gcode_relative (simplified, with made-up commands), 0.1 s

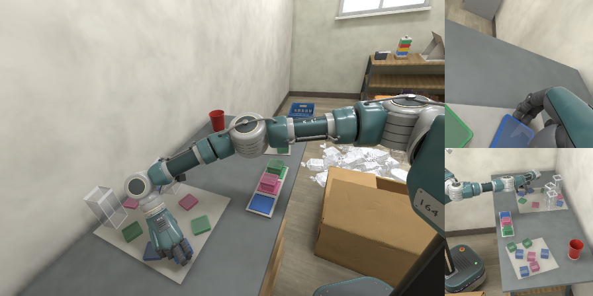R 631 -171 23, -3 -1 -100, -41 91 0, 54, tips 15 12 124, 24 80 126, 6 80 125, -10 40 66, -21 39 60. Base. Camera 482 177 577, -4 -83 -56, -98 14 -13

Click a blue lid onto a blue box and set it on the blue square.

G91 G1 X0.0 Y0.0 Z0.0 A0.0 B0.0 C0.0 S34.7
M100 (thumb) 1.0 17.6 -3.0
M100 (index) -1.0 -8.7 -1.0
M100 (middle) 0.0 -8.3 -1.9
M100 (ring) 0.1 -0.5 -1.3
M100 (little) -0.6 0.0 -1.4
